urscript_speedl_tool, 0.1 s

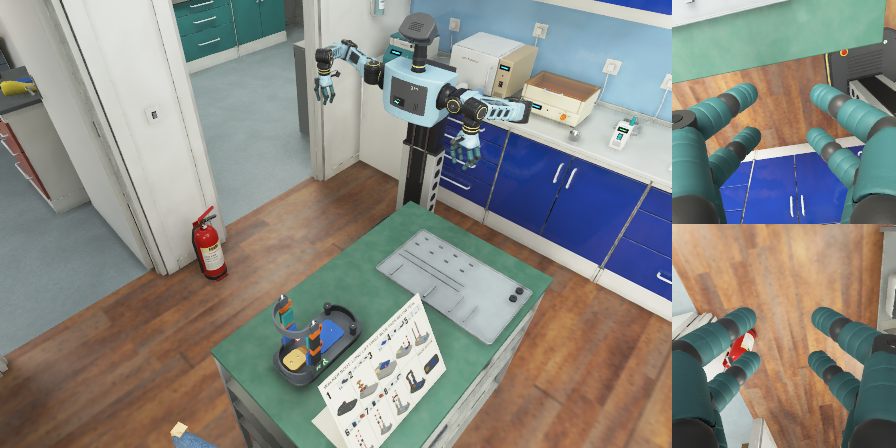R -62 1020 2067, 0 100 0, 56 0 -83, 37, tips 19 -27 132, 19 27 131, -19 27 131, -19 -27 131. L 484 958 1413, 0 100 0, -56 0 83, 35, tips 19 26 131, 19 -26 131, -19 -26 131, -19 26 131. Base. Camera 1314, 0 67 74, 100 1 0

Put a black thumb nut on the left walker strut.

speedl(in_tool([-0.002, 0.005, -0.001, 0.00, 0.00, 0.00]), a=5) # right
rq_move(170) # right
set_thumb([0.000, 0.000, 0.000]) # right
set_index([0.000, 0.000, 0.000]) # right
set_middle([0.000, 0.000, 0.000]) # right
set_ring([0.000, 0.000, 0.000]) # right
speedl(in_tool([0.002, -0.005, 0.003, 0.00, 0.00, 0.00]), a=5) # left
rq_move(175) # left
set_thumb([0.000, 0.000, 0.000]) # left
set_index([0.000, 0.000, 0.000]) # left
set_middle([0.000, 0.000, 0.000]) # left
set_ring([0.000, 0.000, 0.000]) # left
set_base([-0.134, 0.247, -0.15])
